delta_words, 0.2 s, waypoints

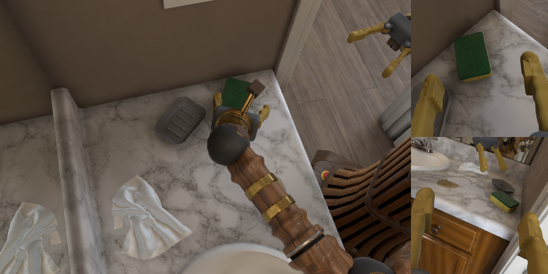R 396 701 538, -83 8 -55, -55 1 84, 100. L 97 725 409, 20 66 72, 96 0 -26, 92. Camera 841, 3 91 42, 100 -3 0

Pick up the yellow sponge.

R right 0 L left 1 down 30 away 39 tipaway 0 close 3
